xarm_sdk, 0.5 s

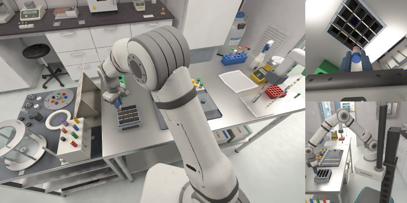R 403 450 108, 0 0 -100, -96 29 0, 21. Base. Head 13 51. Camera -2 167 700, 61 14 -78, 23 -97 0
arm.set_servo_cartesian([403.3, 449.5, 107.7, -180.0, -0.2, -106.9])
arm.set_gripper_position(164)
base.move(0.0, 0.0, 0.0)
head.move(13.0, 51.0)

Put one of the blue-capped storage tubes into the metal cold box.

arm.set_servo_cartesian([403.7, 449.4, 73.7, -180.0, -0.2, -107.0])
arm.set_gripper_position(129)
base.move(0.2, 0.0, 0.0)
